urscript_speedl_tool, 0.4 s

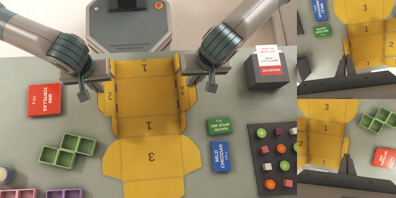R -151 782 252, 9 100 0, -99 9 -8, 2. L 143 782 275, -9 100 -1, -99 -9 -7, 7. Base. Camera 899, 1 96 27, 100 -1 0

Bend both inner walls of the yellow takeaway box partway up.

speedl(in_tool([0.000, 0.026, 0.006, 0.06, 0.01, -0.01]), a=5) # right
rq_move(115) # right
speedl(in_tool([0.002, -0.025, 0.005, -0.07, -0.01, 0.00]), a=5) # left
rq_move(118) # left
set_base([0.000, 0.000, 0.000])
